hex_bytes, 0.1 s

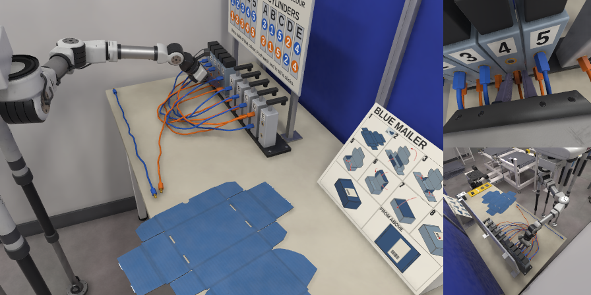R -28 781 1385, 66 70 28, 38 0 -92, 22. Base. Camera 847, 0 63 78, 100 0 0

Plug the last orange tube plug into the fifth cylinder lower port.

83380B77A7C380183CBB8800800800
